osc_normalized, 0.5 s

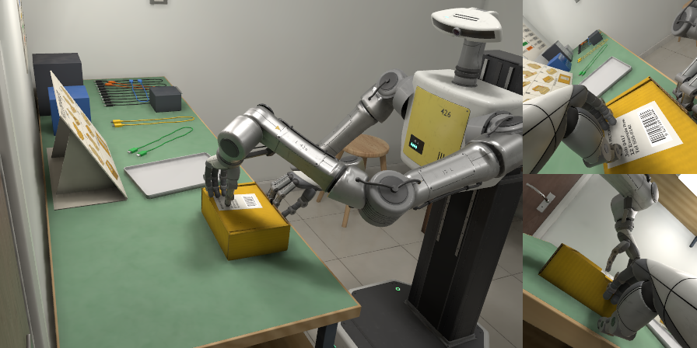R 576 -24 836, 66 -2 -76, 76 -2 66, 30, tips 15 27 134, 25 73 135, 6 74 135, -11 75 132. L 733 -36 893, -1 0 -100, -6 100 0, 32, tips 15 -26 134, 25 -74 135, 6 -75 135, -11 -75 131. Base. Camera 1116 1000 1510, -38 -81 -44, -92 39 7

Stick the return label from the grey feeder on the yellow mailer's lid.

[-0.003, 0.003, 0.002, 0.000, 0.000, 0.000, 0.42, 0.000, 0.000, 0.000, 0.000, 0.000, 0.000, 0.000, 0.000, 0.000, 0.000, 0.000, 0.000, -0.345, 0.009, -0.029, 0.000, 0.000, 0.000, 0.39, 0.000, 0.000, 0.000, 0.000, 0.000, 0.000, 0.000, 0.000, 0.000, 0.000, 0.000, 0.000, 0.000, 0.000, 0.000]
